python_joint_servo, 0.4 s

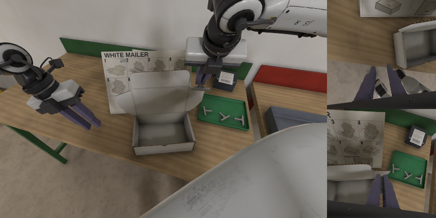R joints 118 69 -98 135 -98 101 -82, 402 -334 280, 38 -28 -88, -59 -81 0, 7. L joints 98 21 -103 76 -64 74 -155, 505 37 162, -13 -28 -95, -40 -86 31, 30. Torso joints 387. Base. Head -30 48. Camera 138 -39 554, 58 -33 -74, -50 -87 0
right.servo_j([2.068, 1.211, -1.717, 2.349, -1.713, 1.764, -1.438])
right.gripper.move(0.007)
left.servo_j([1.711, 0.372, -1.805, 1.328, -1.112, 1.284, -2.708])
left.gripper.move(0.030)
torso.move(0.387)
base.move(0.000, 0.000, 0.000)
head.move(-0.523, 0.839)

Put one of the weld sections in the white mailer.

right.servo_j([1.932, 0.940, -1.759, 2.324, -1.810, 1.662, -1.257])
right.gripper.move(0.000)
left.servo_j([1.711, 0.373, -1.806, 1.328, -1.112, 1.282, -2.708])
head.move(-0.521, 0.838)
